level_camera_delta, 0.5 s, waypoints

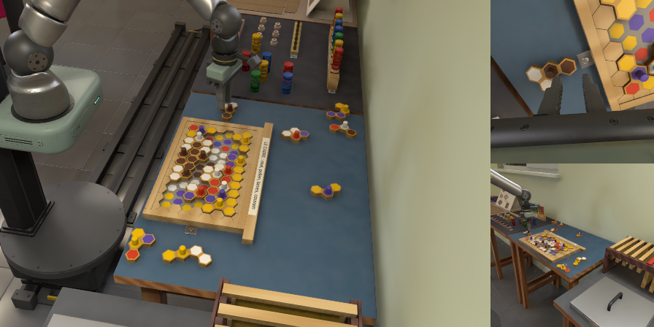R -12 720 1051, 1 100 -2, -44 -1 -90, 26. Base. Camera 779, 4 67 74, 100 -6 0

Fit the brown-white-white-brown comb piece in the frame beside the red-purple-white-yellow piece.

R517509528502479502500 B500500500
